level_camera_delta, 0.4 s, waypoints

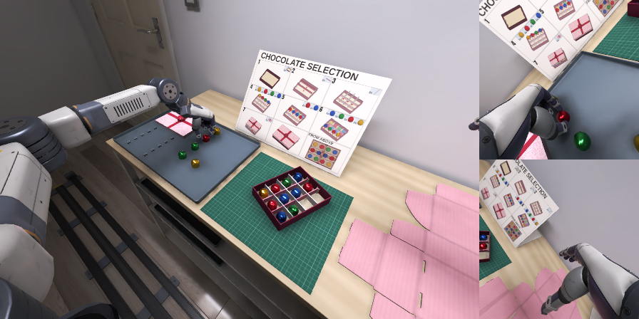R 420 206 245, 0 100 0, 27 0 96, 96, tips 15 -12 123, 21 106 124, 4 106 125, -13 107 122, -28 104 102. L -126 451 590, -1 100 0, -82 -1 -57, 12, tips 15 -28 125, 15 -65 126, 6 -44 74, -10 -40 66, -22 -39 60. Base. Head 15 44. Camera 478, 0 70 72, 100 0 0

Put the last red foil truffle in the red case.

R500500500 L500495500500500500488t501485496i502514495m500500496r500500496l501500497 B500500500
